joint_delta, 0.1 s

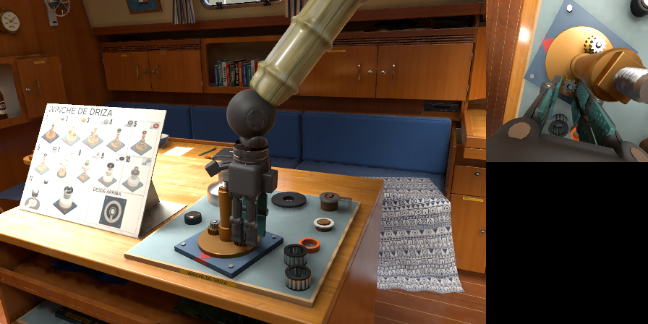R joints 128 6 23 97 -39 -37 37, 786 -72 65, 7 1 -100, 7 -100 0, 29. Torso joints 666. Base. Camera 446 522 435, 48 -82 -32, -87 -49 -5

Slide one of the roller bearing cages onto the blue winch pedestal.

R512514515511485486478528 B500500500
